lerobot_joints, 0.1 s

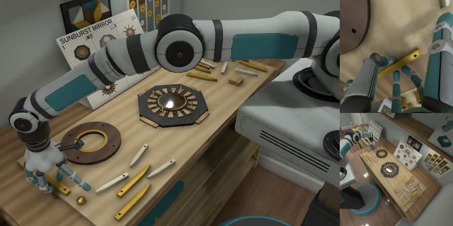R joints -47 82 40 0 58 -52, 552 525 28, 0 -1 -100, -16 99 0, 27, tips 0 -21 146, 111 -36 131, 12 17 146, -12 17 146, -113 -37 129. Torso joints 788. Base. Camera -91 704 743, 54 -57 -62, -72 -69 1
{"j1.pos": -46.8, "j2.pos": 82.1, "j3.pos": 40.1, "j4.pos": 0.0, "j5.pos": 57.9, "j6.pos": -52.4, "grip.pos": 17, "thumb_x.pos": 0.0, "thumb_y.pos": -21.4, "thumb_z.pos": 146.3, "index_x.pos": 110.6, "index_y.pos": -35.6, "index_z.pos": 131.3, "middle_x.pos": 12.3, "middle_y.pos": 17.5, "middle_z.pos": 146.3, "ring_x.pos": -12.4, "ring_y.pos": 17.4, "ring_z.pos": 146.2, "little_x.pos": -112.7, "little_y.pos": -36.6, "little_z.pos": 129.0, "t1.pos": 788.0, "forward.pos": 0.0, "left.pos": 0.0, "turn_left.pos": 0.0}

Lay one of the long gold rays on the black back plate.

{"j1.pos": -46.8, "j2.pos": 82.1, "j3.pos": 40.1, "j4.pos": 0.0, "j5.pos": 57.9, "j6.pos": -52.4, "grip.pos": 14, "thumb_x.pos": 0.0, "thumb_y.pos": -18.4, "thumb_z.pos": 146.3, "index_x.pos": 114.0, "index_y.pos": -36.6, "index_z.pos": 127.9, "middle_x.pos": 11.3, "middle_y.pos": 15.5, "middle_z.pos": 146.3, "ring_x.pos": -11.5, "ring_y.pos": 15.4, "ring_z.pos": 146.2, "little_x.pos": -112.9, "little_y.pos": -36.2, "little_z.pos": 129.0, "t1.pos": 788.0, "forward.pos": 0.0, "left.pos": 0.0, "turn_left.pos": 0.0}
